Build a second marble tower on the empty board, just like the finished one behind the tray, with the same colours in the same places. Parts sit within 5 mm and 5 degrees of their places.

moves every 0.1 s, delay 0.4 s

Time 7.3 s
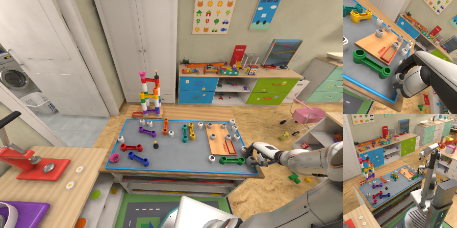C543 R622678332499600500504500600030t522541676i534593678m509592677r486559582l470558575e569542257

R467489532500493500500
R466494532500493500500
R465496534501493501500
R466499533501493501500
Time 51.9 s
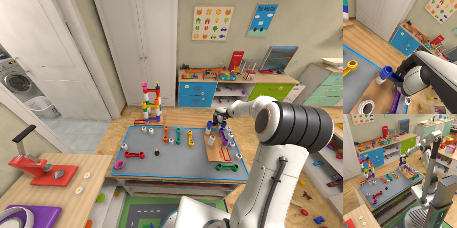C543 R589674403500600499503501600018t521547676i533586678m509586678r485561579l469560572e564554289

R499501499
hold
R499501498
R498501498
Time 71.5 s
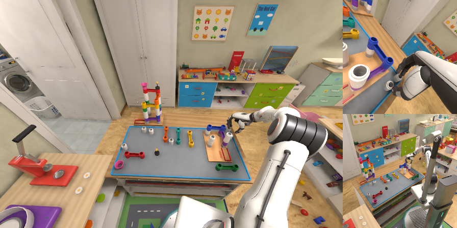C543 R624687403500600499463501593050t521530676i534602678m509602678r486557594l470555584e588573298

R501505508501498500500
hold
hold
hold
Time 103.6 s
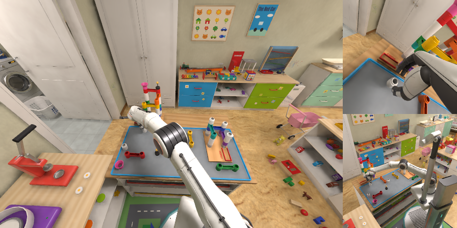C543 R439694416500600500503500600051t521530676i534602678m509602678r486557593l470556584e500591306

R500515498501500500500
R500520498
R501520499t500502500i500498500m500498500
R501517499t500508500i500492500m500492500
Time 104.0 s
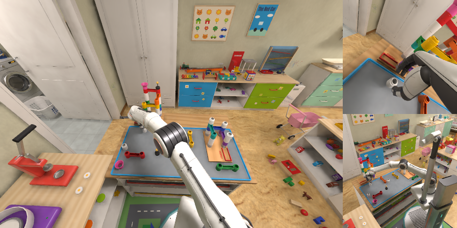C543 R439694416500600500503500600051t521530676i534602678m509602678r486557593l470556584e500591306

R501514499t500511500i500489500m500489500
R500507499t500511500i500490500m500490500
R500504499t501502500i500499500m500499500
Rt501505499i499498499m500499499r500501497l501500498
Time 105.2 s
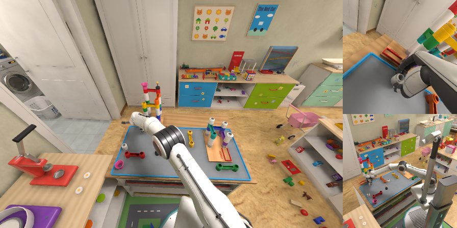C543 R439706416500600500503500600030t521541676i534593678m509592677r486557588l470557579e498597308

R500472499r500501497l500501497
R501464499
R501456499r499502498l500501498
R501451499499500500500
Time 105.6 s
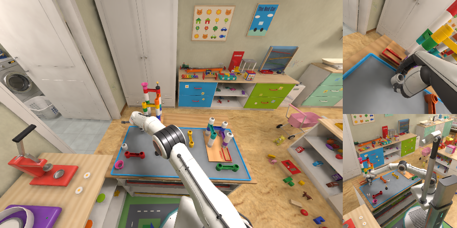C543 R439703416500600501503500600030t521541676i533593678m509592677r486558583l470558575e498596308

R501449499
R503448499r500502498l500500499
R508450498
R513451498
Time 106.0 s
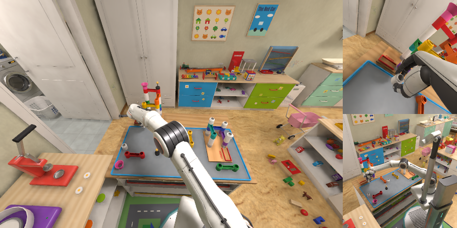C543 R439687416500600501503499600030t521541676i533593678m509592678r486559581l469559573e500588305

R521455498
R529460497
R538467496
R544475495
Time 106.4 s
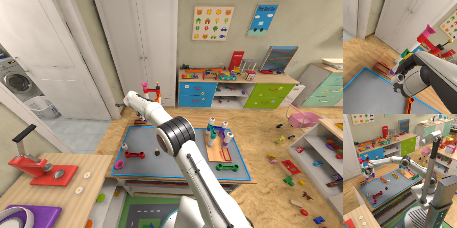C543 R441664416500600500503500600030t521541676i533593678m509592678r486561579l469560572e504579301

R549484495
R550491495
R552497495
R551500495
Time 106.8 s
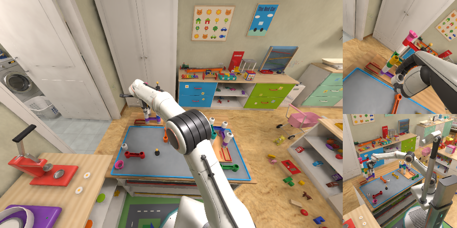C543 R455648415499600500503500600030t521541676i533593678m509592678r486561579l469560572e512567296

R552502495
R552502495
R552502495
R551501495
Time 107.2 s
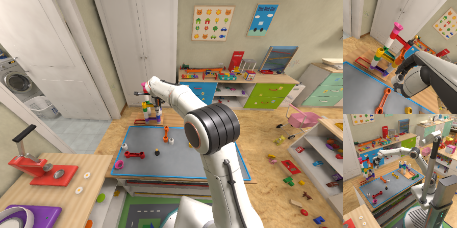C543 R476644414499600500503500600030t521541676i533593678m509592678r486561579l469560572e523557290

R552501494
R552502494
R551502495500500499500
R552502495
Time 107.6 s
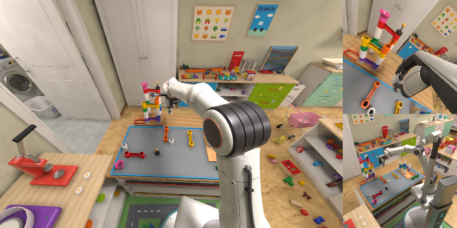C543 R499645412499600500503500600030t521541676i533593678m509592678r486561579l469560572e532551286

R551502495
R550502495
R552502495
R553502494
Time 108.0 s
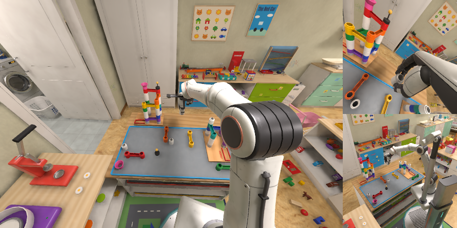C543 R522646411500600500503500600030t521541676i533593678m509592678r486561579l469560572e540548282

R551502494
R551502495
R551502495
R551503495
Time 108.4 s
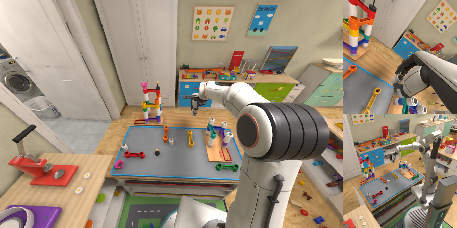C543 R544647409500600500503500600030t521541676i533593678m509592678r486561579l469560572e547546280

R551504494
R552506493
R550508493
R550509494
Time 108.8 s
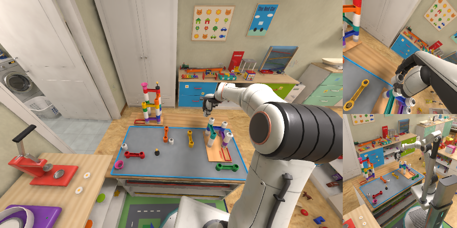C543 R566648407500600500503500600030t521541676i533593678m509592678r486561579l469560572e553547279

R544511494
R535511494
R525510495
R517508496
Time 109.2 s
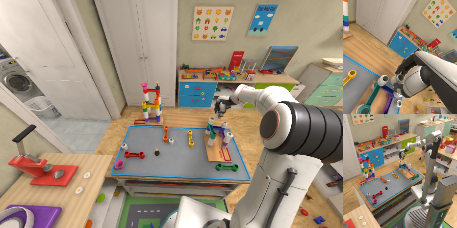C543 R589651405500600500503500600030t521541676i533593678m509592678r486561579l469560572e561549281

R508504497
hold
R500500499
hold
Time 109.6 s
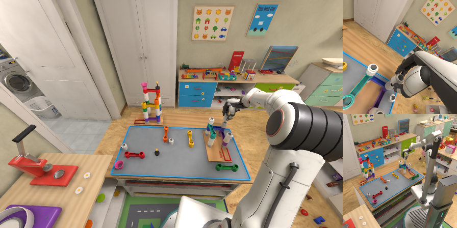C543 R603655404500600500503500600030t521541676i533593678m509592678r486561579l469560572e567552284

Rt499510497i500494498
hold
R499500499
hold
R499500498
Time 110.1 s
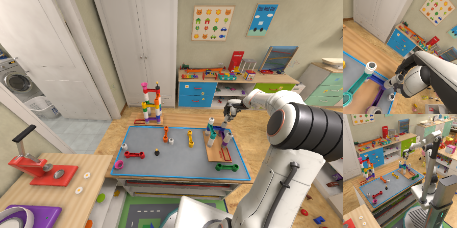C543 R604656403500600500503500600030t521541676i533593678m509592678r486561579l469560572e568552284

hold
hold
Rt502510498i499495499
R500503500
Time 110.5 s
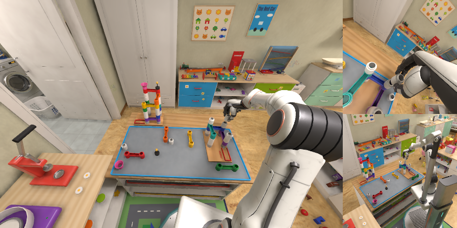C543 R604656403500600500503500600030t520541676i534592678m509592678r486561579l469560572e568552284

R499508500
R499513499
R499515499
R500514499
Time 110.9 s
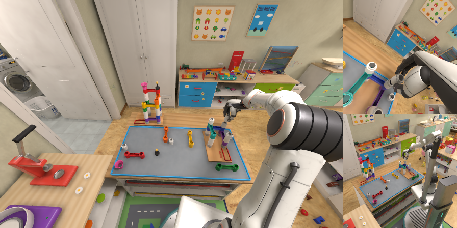C543 R604656403500600500503500600030t520541676i534592678m509592678r486561579l469560572e568552284

R500510499
R500506498
R500504498
R500505499
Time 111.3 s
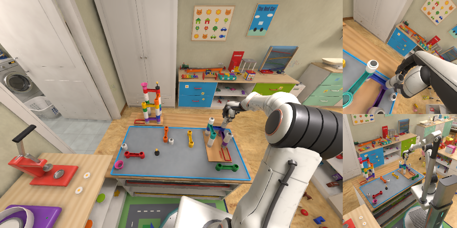C543 R604661404500600500503500600030t521541676i534592678m509592678r486561579l469560572e568553286

R500505499
R500504499
R500503499
R500504499
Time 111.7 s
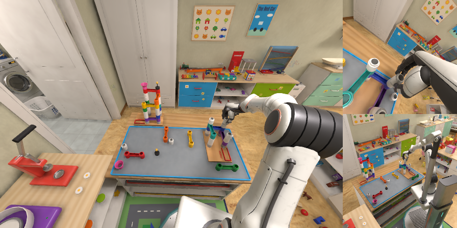C543 R604664403500600500503500600030t521541676i534592678m509592678r486561579l469560572e569554287

hold
hold
R500502498t501505499i500497499m500498499
Rt499500500i500499500m500499500
Rt500499500i500501500m500501500
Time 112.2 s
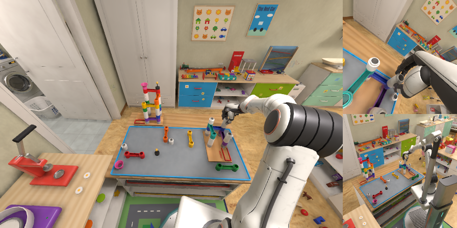C543 R604665404500600500503500600030t521541676i534592678m509592677r486561579l469560572e569554287

Rt500499500i500502500m500502500
Rt500498500i500503500m500503500
Rt500497500i500503500m500503500
R500498499t500493500i500507500m500507500r500498505l501498505
R500496499t501494500m500507500l500498504
R500491499r500497510l501497508
R499486498t501504500i499497500m500497500r500498511l501498509
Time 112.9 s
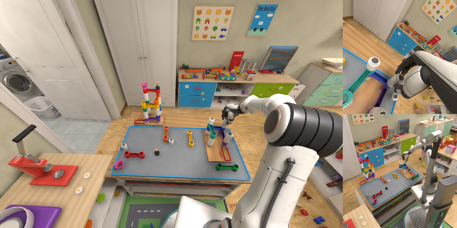C543 R604665403500600500503500600035t520538676i534595678m509594677r486561579l469560572e569554287

R498479490
R497475480i500496500
R495483464500501500500t500503500i500496500m500496500
R493495452t500503500i500496500m500496500
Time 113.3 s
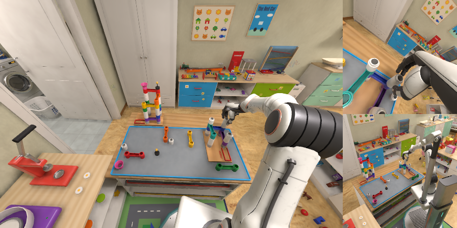C543 R604662403500600500503500600048t521532676i534601678m509601677r486558587l469556578e569554286

R492507448499501501500i500496500
R493514449t500501500i500499500m499500500
R493519449t500505499i500498499m500498499r500500497l501500498
R493521450499501500500t500499500i500501500m500501500r499500500l501500500
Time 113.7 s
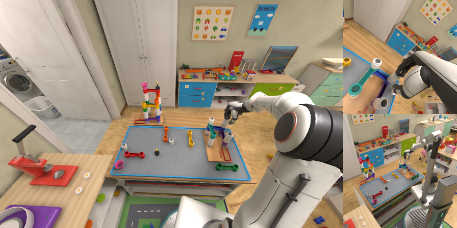C543 R602654392501600501504499600036t522538676i534596678m509595677r486557594l470556584e565547277

R493525451t500503500i500498500m500498500r500500499l500500499
R493528453t500506499i499497500m500497500r500501496l500501497
R494532455t501510498i499494499m500495499r500500496l501500496
R495534457t499498501i500501501m500501501r500500502l500500502
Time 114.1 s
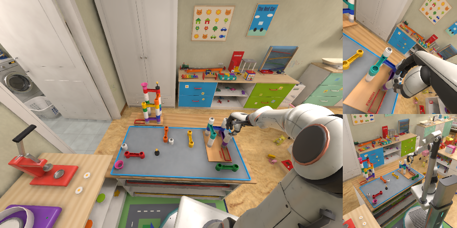C543 R599660370500600501506499600030t522541676i534592677m509593677r486557592l470556583e560541263

R496537461i501503501r500500503l500500503
R496541464r500500503l500500503
R497539471499499500500r500500502l501500501
R498534478t500499500
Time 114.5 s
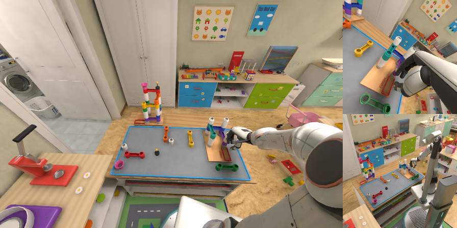C543 R596672350500600501506499600020t522548675i533589677m509589677r486558589l470556580e556539255

R499527485r500500501
R499520490500499500500
R500511495
hold
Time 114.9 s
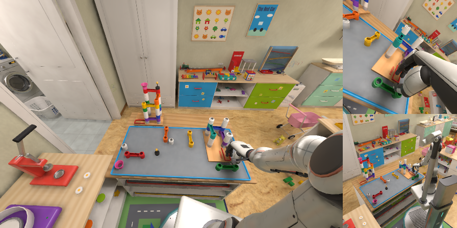C543 R595687336500600500506500600030t521541677i534592678m509593678r486557593l470556584e560540256

hold
hold
hold
hold
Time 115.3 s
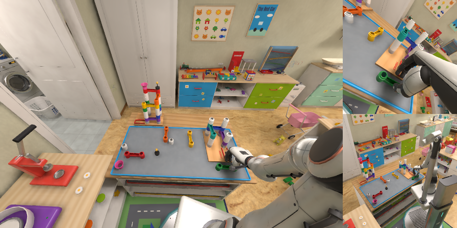C543 R595694333500600500505500600031t521540677i534593678m509593678r486557594l470556584e565542261

R500502500
hold
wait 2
R500509499
R500517500
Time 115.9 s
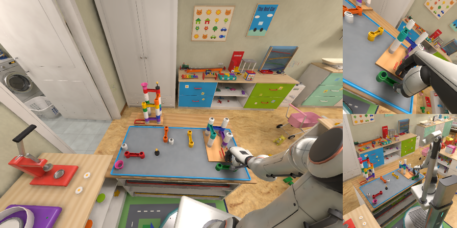C543 R595694333500600500505500600031t521540677i534593678m509593678r486557594l470556584e565542261

R500523500
R500524499500499499500t500503500i500496500m500497500
R500521499t500506500i500494500m500495500
R500516499i500494500m500495500
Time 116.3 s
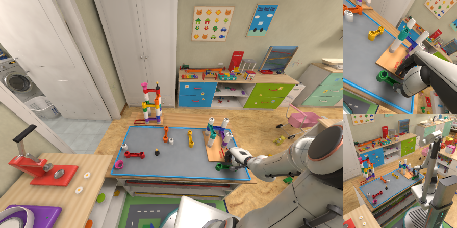C543 R595697333500600500505500600031t521540677i534593678m509593678r486557594l470556584e566542262

R499510499t500505500i500494500m500494500
R499505499t500505500i500498500m500495500
Rt500503499i499498499m500500499
R499503499t501508497i499497498m500499498r500500497l500500498
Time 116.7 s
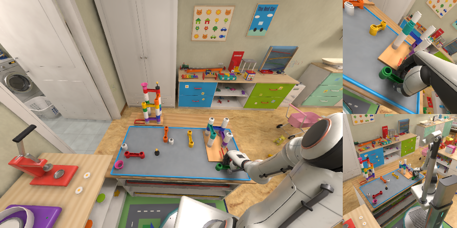C543 R595706333500600500504500600023t521544677i534588678m509589678r486557594l470556584e573547270

Rt501512496i499494498m500496498r500500496l500500496
Rt501513496r500500496l501500496
Rt501512497m500496499r500500496l501501496
Ri499494498r500500496l501501496
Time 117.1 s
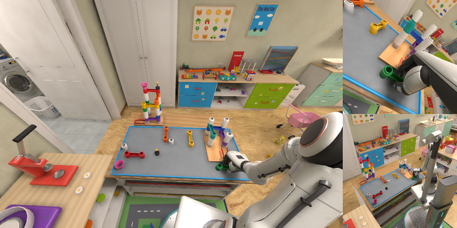C543 R595707333501600500504500600019t521546677i534586678m509586678r486557594l470556584e575548272

R500500500r500500496
R500493500r500501496l500501497
R499484500r500501496l500501497
R498473504
